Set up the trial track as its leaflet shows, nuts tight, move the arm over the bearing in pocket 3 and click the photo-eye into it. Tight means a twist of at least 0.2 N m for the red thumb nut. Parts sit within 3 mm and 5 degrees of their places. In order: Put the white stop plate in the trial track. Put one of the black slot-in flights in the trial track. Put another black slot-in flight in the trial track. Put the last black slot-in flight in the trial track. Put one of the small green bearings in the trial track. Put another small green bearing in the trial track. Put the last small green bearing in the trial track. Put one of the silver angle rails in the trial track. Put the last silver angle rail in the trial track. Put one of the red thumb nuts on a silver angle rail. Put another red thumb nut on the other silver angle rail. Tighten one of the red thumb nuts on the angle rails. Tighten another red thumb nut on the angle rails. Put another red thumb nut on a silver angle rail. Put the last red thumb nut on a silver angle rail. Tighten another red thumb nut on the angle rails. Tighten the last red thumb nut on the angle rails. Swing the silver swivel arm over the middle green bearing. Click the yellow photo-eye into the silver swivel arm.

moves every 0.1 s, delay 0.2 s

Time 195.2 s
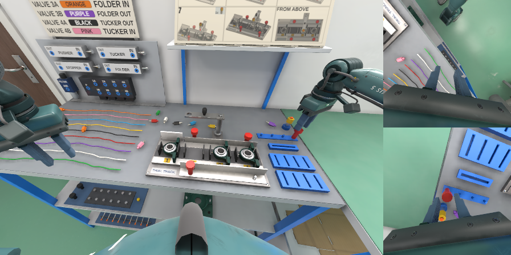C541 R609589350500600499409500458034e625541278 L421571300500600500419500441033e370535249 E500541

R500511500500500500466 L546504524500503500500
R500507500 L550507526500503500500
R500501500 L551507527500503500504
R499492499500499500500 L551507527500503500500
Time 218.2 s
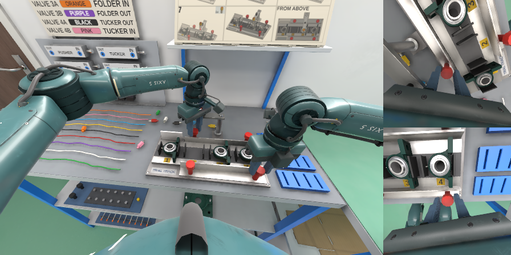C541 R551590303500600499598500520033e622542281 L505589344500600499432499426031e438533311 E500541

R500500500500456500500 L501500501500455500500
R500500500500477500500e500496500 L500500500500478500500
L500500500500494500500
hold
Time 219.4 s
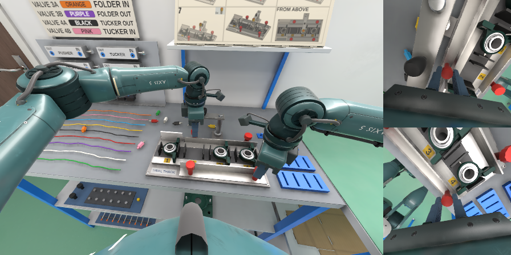C541 R551590303500600499553501585026e622543281 L505589344500600500506500400026e438532311 E500541

R500500500500555500500 L500500500500555500500
R500500500500555500500 L500500500500555500500
R500500500500556500500 L500500500500556500500
R500500500500557500500e500497500 L500500500500557500500
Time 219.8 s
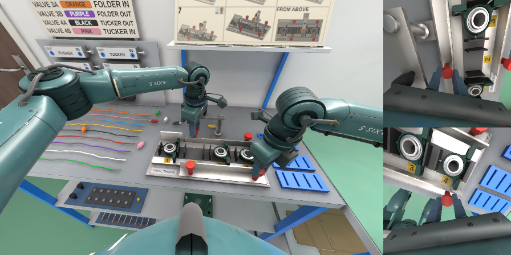C541 R551590303500600499592500539026e622543281 L505589344500600499448500414026e438533311 E500541

R499500500500557500500 L500500500500557500500
R499500500500557500500 L500499500500557500500
R499500500500556500500 L500499500500556500500
R499500500500555500500e500497501 L500499500500555499500
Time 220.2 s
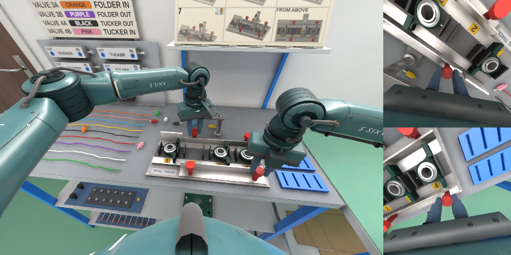C541 R551591303500600500592500460026e622543281 L504589344500600500402500479026e438534311 E500541

R499500500500556500500 L501499500500556499500
R499500500500556500500 L501499500500556500500
R499500500500556500500 L501499500500556500500
R498500500500556501500 L501499500500557499500
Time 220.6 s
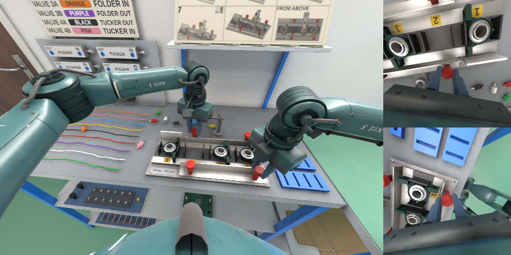C541 R551590303501600500535499406026e622541281 L504589344500600500417500556026e437535311 E500541

R498500501500556501500e499497501 L501499500500556499500
R498500501500556501500 L501499500500556500500
R498500501500556501500 L501499500499556500500
R499499501500555501500 L501499500499556500500
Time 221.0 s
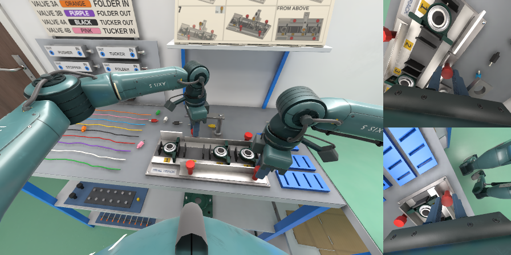C541 R551590303501600499456500410026e622541281 L504589344500600500483500599026e437536311 E500541

R499499501500556501500 L501499499499556500500
R499499501500557501500e500497500 L501499499499557500500
R499499501500557500500 L501499499499557500500
R499499502500556500500 L501499499499556500500
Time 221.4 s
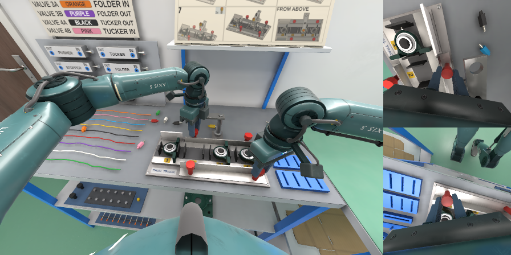C541 R551590302501600499405501469026e623542281 L504589344500600500559500581026e437537311 E500541

R499499502501556500500 L501499499499556500500
R499499501501556500500 L501499499499556500500
R500499501501557500500e501497500 L500499499499556500500
R500499501501557500500 L500499499499557500500
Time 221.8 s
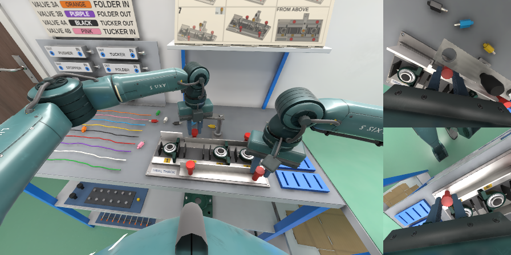C541 R551591303501600499412501547026e622541281 L504589344500600500599500513026e437537311 E500541

R500499501501556500500 L500499499500557500500
R500499501500545500500 L500499499500545500500
R500499501500523500500 L500499499500522500500
hold
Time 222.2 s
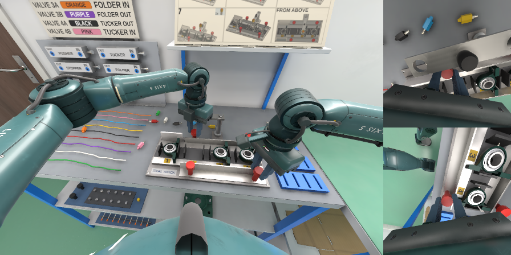C541 R551591303501600499473501596026e622541281 L505590344500600500578500437026e437538311 E500541

hold
R500499501501500500514 L500499499500500500515
R500499501501500500508 L500499499500500500505
hold
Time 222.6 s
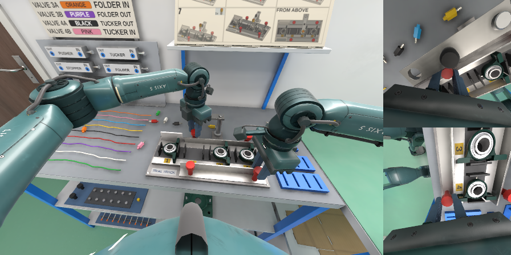C541 R551591303500600499494501600026e622541281 L505590344500600500564500423026e437538311 E500541

hold
R500500500499496500500 L500500500500496500500
R500500499499477500500e500497500 L500500500500478500500e501500500
R500500499500457500500 L500500500500457500500
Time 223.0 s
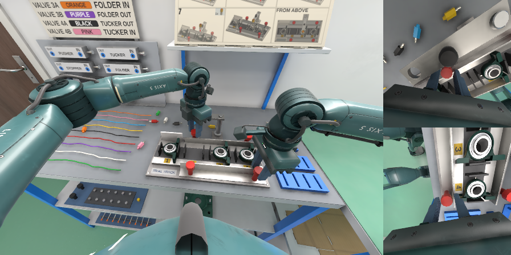C541 R551591303500600500494500600034e622541281 L505589344500600500564500423031e437538311 E500541

R500500500501446500500 L500500499499446500500
R500500500500444500500 L500499500500444500500
R500500500500444500500 L500500500500444500500
R500500500500444500500e500499500 L500500500500444500500
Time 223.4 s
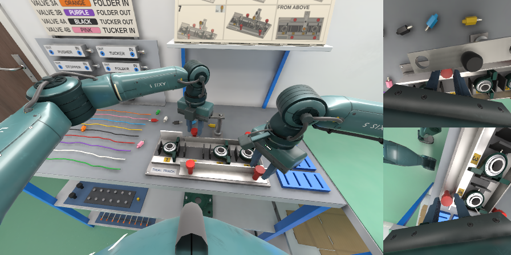C541 R551589303500600499455501589034e622540281 L505588344500600500589500454031e437537311 E500541

R500500500500444500500 L500500500500444500500
R500500500500443500500 L499500500500443500500
R500500500500444500500 L500501500500444500500
R500500500500445500500 L500500500500445500500
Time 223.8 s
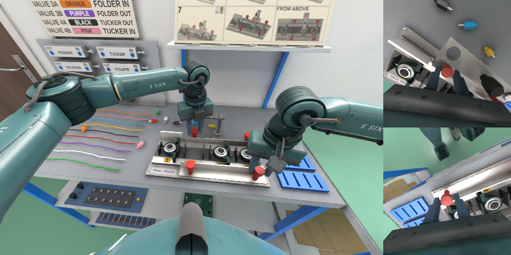C541 R551590303500600499402501519034e622541281 L505589344500600500591500542031e437537311 E500541

R500500500500444500500e501499500 L500500500500444500500
R500500500500444500500 L500500500500444500500
R500500500500443500500 L500500500500443500500
R500500500500443500500 L500500500500443500500
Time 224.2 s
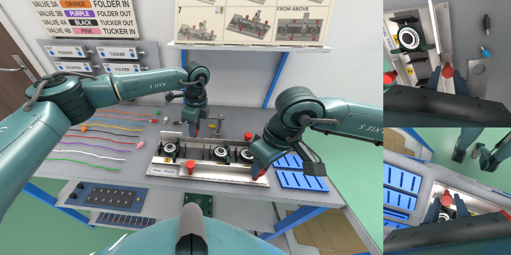C541 R551590303501600499418500442034e622541281 L505589344500600500533500594031e437536311 E500541

R501500500500444500500e501499499 L500500500500444500500
R500500500500445500500 L500500500500445500500
R500500500500445500500 L500500500500445500500
R500500500500443500500 L500500500500443500500
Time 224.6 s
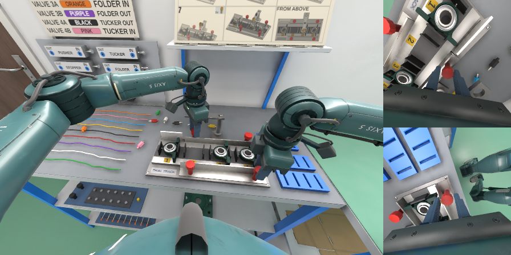C541 R551590303501600499486499401034e622542281 L505589344500600500453500589031e437536311 E500541

R500500500500444500500 L500500500500444500500
R500500500500444500500e501499499 L500500500500444500500e502493500
R500500500500444500500 L500500500500444500500
R500500500500444500500 L500499500500444500500
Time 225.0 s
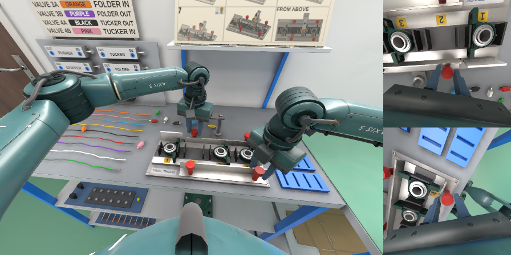C541 R551590303501600500561499421034e622543281 L505589344500600500404500528031e437535311 E500541

R500500500500444500500 L500500500500444500500
R500500500500444500500 L500500500500444500500
R500500500500444500500e500499500 L500500500500444500500
R500500500500444500500 L500500500499444500500
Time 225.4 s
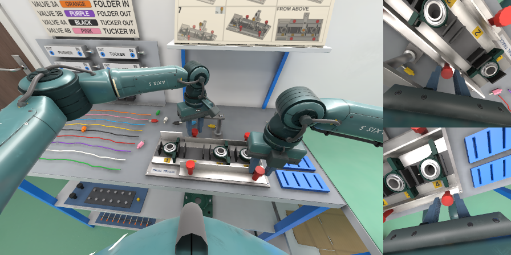C541 R551590303500600500600500490034e622543281 L505589344500600500414500450031e437533311 E500541

R500500500500444500500 L500500500499444500500
R500500500500448500500 L500499501500448500500
R500500500500466500500 L500500501500466500500
hold
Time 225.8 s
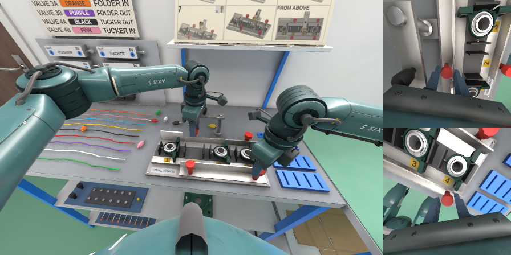C541 R551590303500600499576500565034e622543281 L505588344500600499476499403031e437532311 E500541

hold
hold
hold
hold
hold
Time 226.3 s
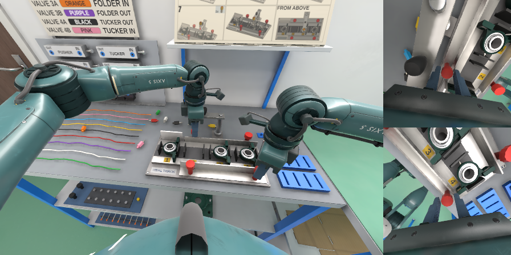C541 R551590303500600499553501585034e622543281 L505588344501600499506499400031e438531311 E500541

L500501500
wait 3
R500500500500500500466 L500500500500500501469
hold
hold
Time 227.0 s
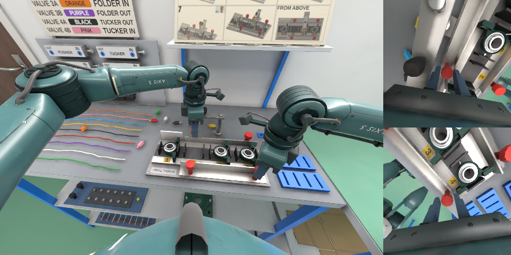C541 R551590303500600499553500585034e622543281 L505589344501600499506499400031e438531311 E500541

hold
R500500500500512500500 L500500500500512500500
R500500500500533500500e500496500 L500500500500533499500
R500500500500549500500 L500500500500549499500
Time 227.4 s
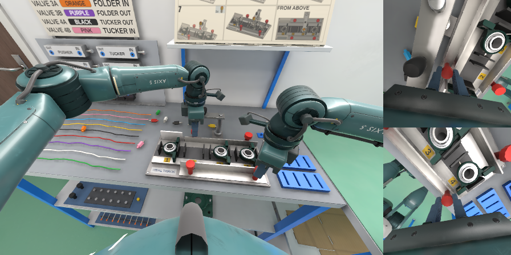C541 R551590303500600499554500584026e622543281 L505589344500600499506499400026e438531311 E500541

R500500500500555500500 L500500500500555500500
R500500500500556500500 L500500500500557500500
R500500500500556500500 L500500500500556500500
R500500500500557500500e500496500 L500499500500556499500
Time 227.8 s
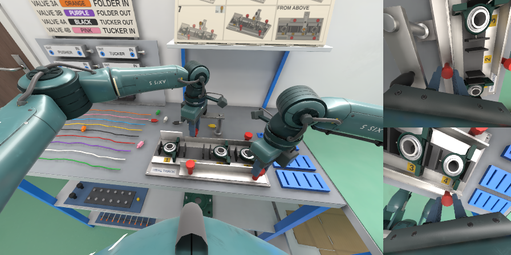C541 R551590303500600500592500539026e622542281 L504589344500600499448499414026e438532311 E500541

R499500500500557500500 L500499500500556499500
R499500500500555500500 L501499500500556500500
R499500500500556500500 L501499500500557500500
R499500500500556500500 L501499500500557499500
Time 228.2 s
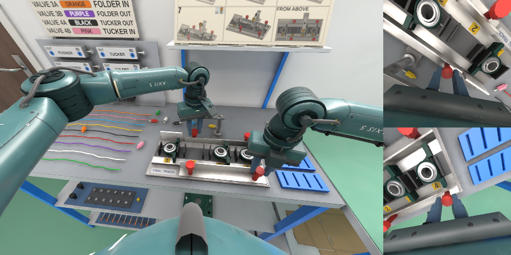C541 R551590303500600500595499470026e622542281 L504589344500600499405500468026e437534311 E500541

R499499500500556500500 L501499500500556499500
R499499500500556500500e500496501 L501499500500555499500
R498499500500556501500 L501499500500556499500
R498499500500556501500 L501499500500556499500
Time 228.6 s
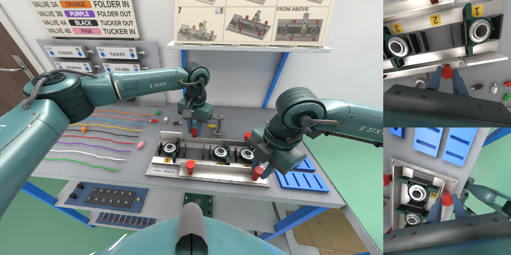C541 R551590303501600500535499406026e622543281 L504589344500600500417500556026e437535311 E500541

R498499501500556501500 L501499499499556499500
R498499501500556501500 L501499499499556500500
R498499501500556501500 L501499499499557500500
R499499501500556501500e500496500 L501499499499557500500
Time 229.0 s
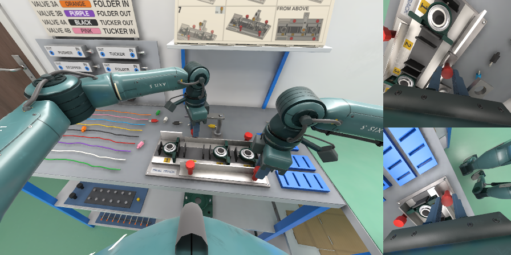C541 R551590303501600499457500410026e622541281 L504589344500600500482500598026e437536311 E500541

R499499501500556500500 L501499499499556499500
R499499501500557500500 L501499499499556499500
R499499501501557500500 L501499499499557500500
R499499501501556500500 L501499499499556500500
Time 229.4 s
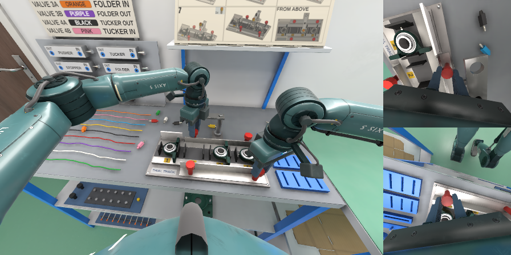C541 R551591302501600499405501469026e622541281 L504589344500600500559500581026e437537311 E500541

R499499502501556500500e500498501 L501499499499556500500
R499499501500556500500 L500499499499556500500
R500499501500557500500 L500499499499557500500
R500499501501556500500e500497500 L501499499500556500500
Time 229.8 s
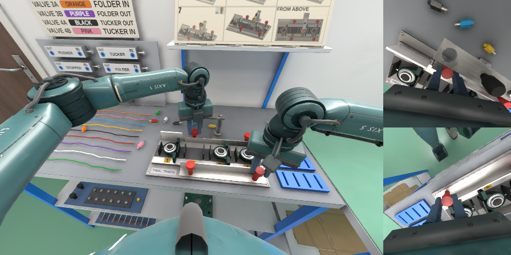C541 R551591302501600499412501547026e622541281 L505590344500600500599500514026e437538311 E500541

R500499501500556500500 L501499499500556500500
R500499501500544500500 L501499499500544500500
R500499501500522500500 L501499500500522500500
hold
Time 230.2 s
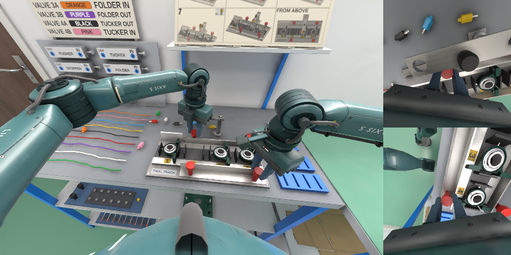C541 R551591303500600499474501597026e623541281 L505590344500600500578500437026e437538311 E500541

L501499499500501500500
hold
hold
R500499501500500500514 L501499499500499500515
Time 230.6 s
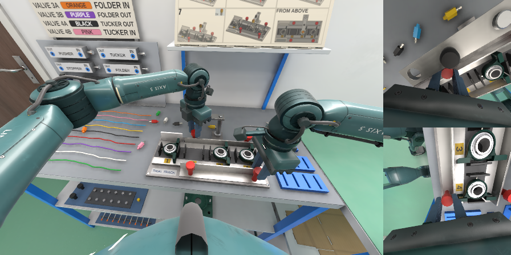C541 R551591303500600499493501600026e623541281 L505590344500600500564500423026e437538311 E500541

R500499501500500500508 L501499499500499500506
hold
hold
hold
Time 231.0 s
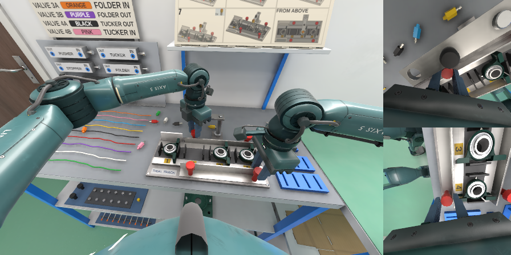C541 R551591303500600499493501600033e623541281 L505590344500600500564500423026e437538311 E500541

hold
L500499500
hold
R500500499500488500500 L499500500500488500500
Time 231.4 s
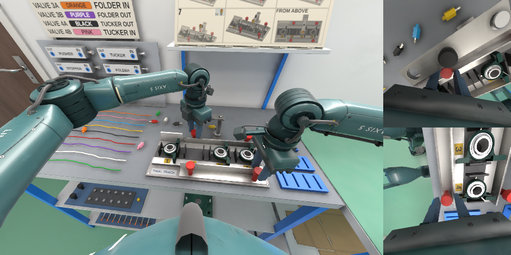C541 R551591303500600499493501600034e622541281 L505590344500600500564500423032e437538311 E500541

R500500499500467500500 L499500500500467500500
R500500500500450500500 L500500500500451500500
R500500500500445500500e501499500 L500500500500446500500
R500500500500444500500 L500500500500446500500
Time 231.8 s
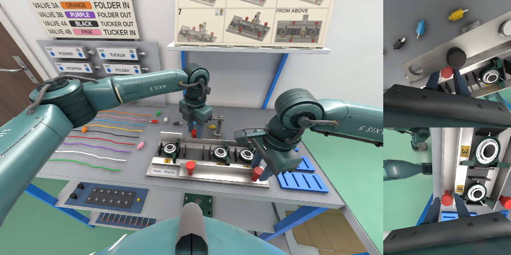C541 R551591303500600499472501596034e622541281 L505590344500600500578500438032e437538311 E500541

R500500500501444500500 L500500500500446500500
R500500500500444500500 L500500500499445500500
R500500500500444500500 L500500499499444500500
R500500500500444500500e501499500 L500500499500445500500
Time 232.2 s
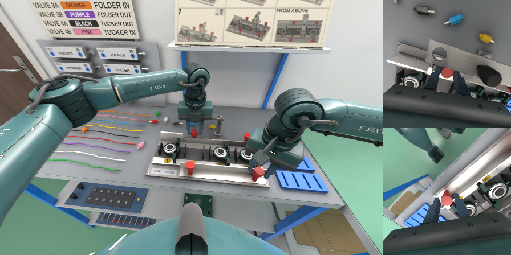C541 R551591303501600499412501547034e622542281 L505590344500600500599500510032e437538311 E500541

R500500500500444500500 L500500500500446500500
R500499500500444500500 L500500500500445500500e501495500
R500499500500445500500 L500500500500445500500
R501500500500444500500e501499499 L500500500500445500500
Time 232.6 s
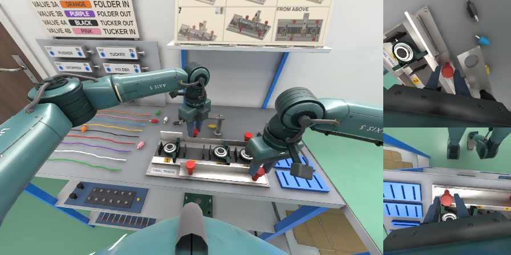C541 R551590303501600499405501468034e622541281 L505589344500600499562500579032e437537311 E500541

R500500500500444500500 L500500500500446500500
R500500500500444500500 L500500501500445500500
R500501500500444500500 L500500500500445501500
R500500500500444500500 L500500500500445501500
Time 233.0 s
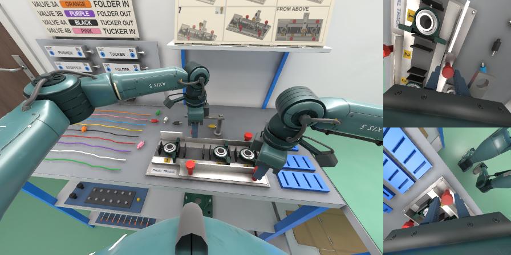C541 R551590303501600500457500410034e622541281 L505589344500600499488501599032e437535311 E500541

R500500500500444500500e500499500 L500500500500445500500
R500500500500444500500 L500500500500445500500
R500500500500444500500 L499500500500445500500
R500500500500444500500 L500500500500445500500
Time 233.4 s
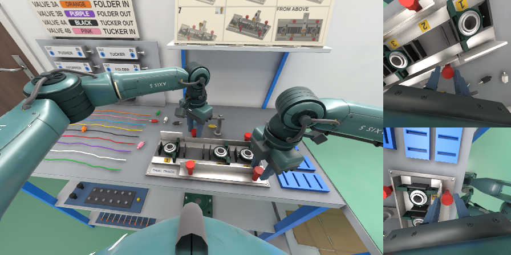C541 R551590303501600500535499406034e622542281 L505589344500600499421500561032e438535311 E500541

R500500500500444500500 L500500501500445500500
R500500500500455500500e500497500 L500499501500456500500
R500500500500477500500 L500500500500477500500
L500500500
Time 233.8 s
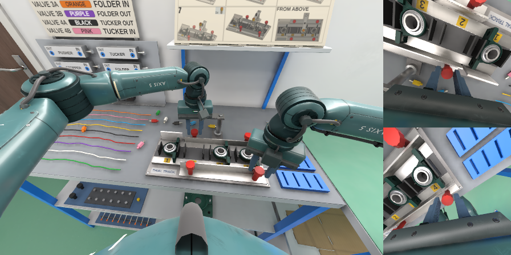C541 R551590303500600500592499460034e622543281 L505589344500600499401500487032e437534311 E500541

hold
R500500500500500500466 L500500500500501500468
hold
hold
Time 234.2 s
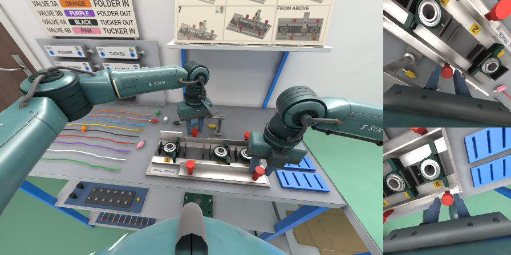C541 R551590303500600500598500480034e622541281 L505589344500600500406500467032e437534311 E500541

hold
R499500500500512500500 L500500500500512500500
R499500500500534500500 L500500500500532500500
R499500500500550500500 L500500500500548500500
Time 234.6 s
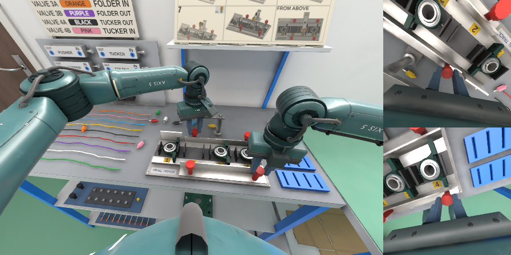C541 R551590303501600500598499480026e622541281 L504589344500600500405500467026e437534311 E500541

R499500500500556500500 L500500500500554500500
R499500500500556500500 L501500500500555500500
R499500500500556500500 L501500500500555500500
R499500500500556500500e501497500 L501500500500554500500
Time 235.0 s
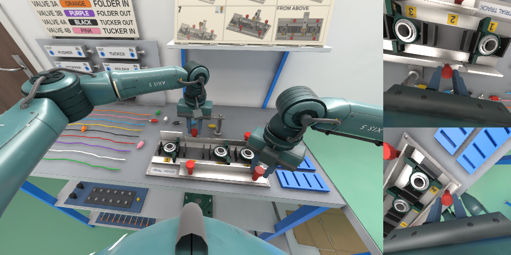C541 R551590303501600500569499428026e622542281 L504589344500600499403500525026e437534311 E500541

R499500500500557500500 L501500500500554500500
R499500501500557500500 L501500500500554500500
R499500501500557501500 L501500500500555500500
R499500501500557501500 L501500500500555499500
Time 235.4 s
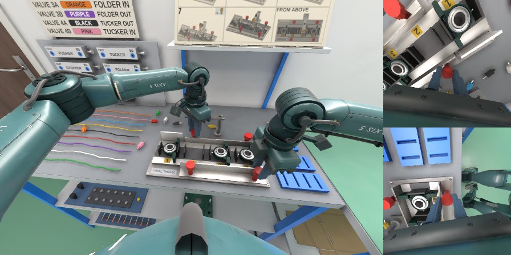C541 R551591303501600499497499400026e622542281 L504590344500600499449500586026e437536311 E500541

R499500501500557500500e500496500 L501500500500555499500e500502500
R499500501500556500500 L501500499500555499500
R499500501500556500500 L501500499500554500500
R499499501501557500500 L501500499500555500500
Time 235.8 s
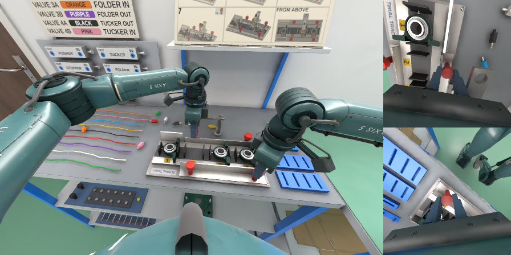C541 R551590303501600499425500434026e622541281 L504589344500600500525500597026e437536311 E500541

R499499501501557500500 L501500499500555499500
R499499501501545500500 L501500499499543499500
R499499500500524500500 L500500500500523500500
R499500499
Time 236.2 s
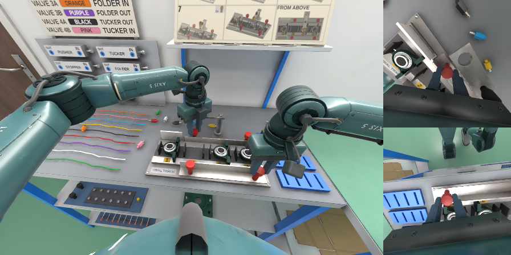C541 R551590303501600500400501507026e622541281 L505589344500600500586500552027e437536311 E500541

hold
hold
R499500499500501501514 L500500501500501500515
R499500499500501501508 L500500501500501500506
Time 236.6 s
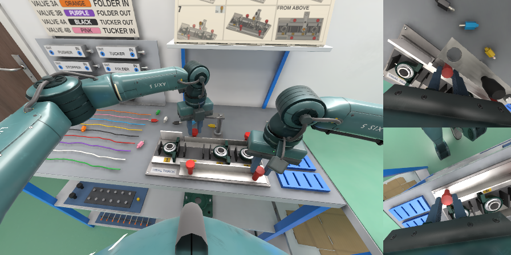C541 R551590303501600500404501526026e622541281 L505589344500600499594500534025e437537311 E500541

L500500500500500500500
hold
R502495502 L500495500500501500500
R504485504500498500500 L500485500501503500500
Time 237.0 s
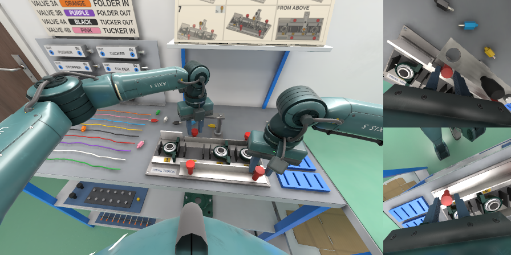C541 R551590303500600500404500527034e623541281 L505589344500600499594500533031e438537311 E500541

R513483510500493500500 L500478500502507500500
R525489518500487500500e509494485 L500477501503512501500
R534495525500483500504 L501480503504516501500
R537497527500481500500 L503481504504518501500
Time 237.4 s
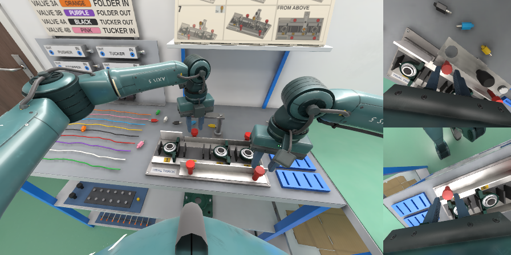C541 R553585305500600500403500523034e624539280 L505583344500600501596500529031e438534311 E500541

R537497527500481499500 L503483505504518500500
R536497527500481499500 L504486505504518500500
R536497527500481500500 L504489506504518500500
R536497527500481500500 L505491507504517500500
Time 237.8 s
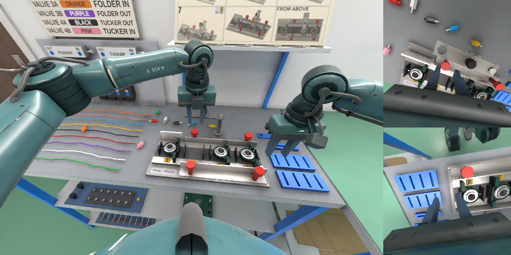C541 R568584316500600499400500498038e628539272 L505576345500600507600500504031e438530310 E500541

R536497527501481500503 L505492507504517499500
R536498527501480500500 L505492507504518499500
R535499527500480500497 L506492507504518499500
R533500526500481499500 L507493508504518498500
